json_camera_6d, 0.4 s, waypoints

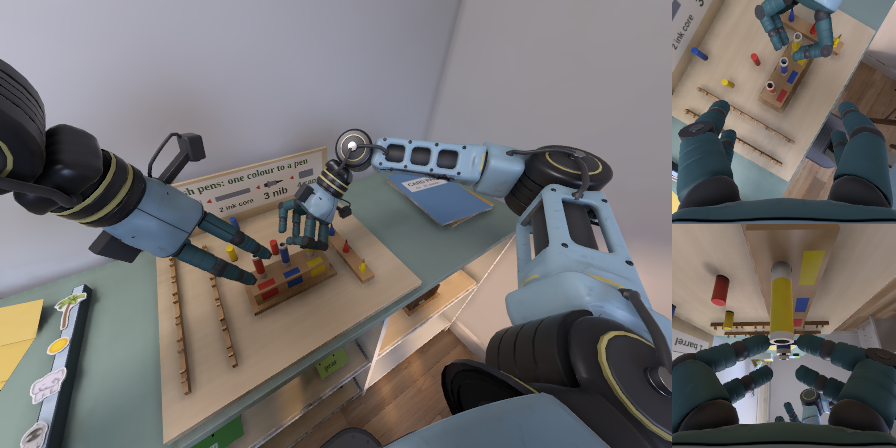R -95 39 468, -60 77 20, 52 57 -64, 22, tips 19 -19 109, 19 19 109, -19 19 109, -19 -19 109. L -161 31 319, 21 40 89, 87 33 -36, 112, tips 18 65 131, 19 -65 131, -19 -65 131, -19 65 131. Base. Camera 469, 0 -75 -67
{"right": {"position": [-0.095, 0.039, 0.468], "rotation": [0.612, 0.278, 0.741, 0.517, 0.568, -0.640], "gripper": 0.022, "thumb": [0.019, -0.019, 0.109], "index": [0.019, 0.019, 0.109], "middle": [-0.019, 0.019, 0.109], "ring": [-0.019, -0.019, 0.109]}, "left": {"position": [-0.161, 0.031, 0.319], "rotation": [0.438, -0.854, 0.282, 0.873, 0.329, -0.360], "gripper": 0.112, "thumb": [0.018, 0.065, 0.131], "index": [0.019, -0.065, 0.131], "middle": [-0.019, -0.065, 0.131], "ring": [-0.019, 0.065, 0.131]}, "base": [0.000, 0.000, 0.000]}

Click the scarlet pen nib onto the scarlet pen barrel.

{"right": {"position": [-0.091, 0.026, 0.460], "rotation": [0.612, 0.278, 0.741, 0.517, 0.568, -0.640], "gripper": 0.023, "thumb": [0.019, -0.020, 0.109], "index": [0.019, 0.020, 0.109], "middle": [-0.019, 0.019, 0.109], "ring": [-0.019, -0.019, 0.109]}, "left": {"position": [-0.161, 0.031, 0.319], "rotation": [0.438, -0.854, 0.282, 0.873, 0.329, -0.360], "gripper": 0.112, "thumb": [0.019, 0.065, 0.131], "index": [0.019, -0.065, 0.131], "middle": [-0.019, -0.065, 0.131], "ring": [-0.019, 0.065, 0.131]}, "base": [0.000, 0.000, 0.000]}
